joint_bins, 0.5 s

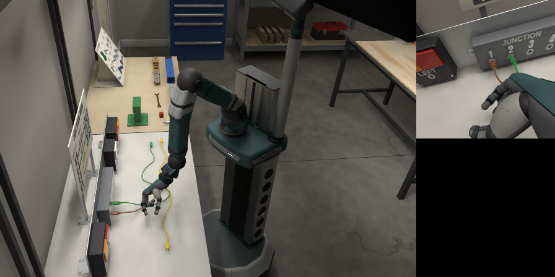R joints -3 42 133 -38 82, 546 65 79, 44 62 -64, 53 -76 -37, 19, tips 15 23 124, 15 71 125, 7 43 74. Torso joints 688. Base. Camera 1075 1021 1256, -52 -61 -59, -78 63 4

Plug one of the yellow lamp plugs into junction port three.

105 141 120 110 75 52 128 128 128 128 128 128 128 128 128 128 128 128 128
